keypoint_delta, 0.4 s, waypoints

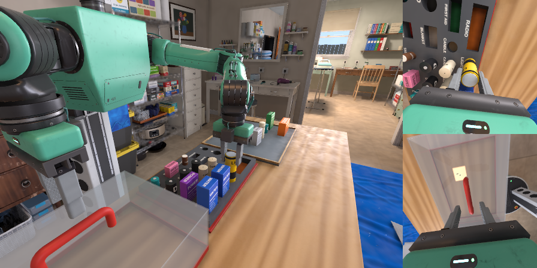R -203 199 225, 0 100 0, -85 0 53, 46. L 90 313 534, 0 100 0, 84 0 -54, 38. Camera 608, 0 39 92, 100 1 0

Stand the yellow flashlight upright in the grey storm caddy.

R500500500 L500510500497500503504500498
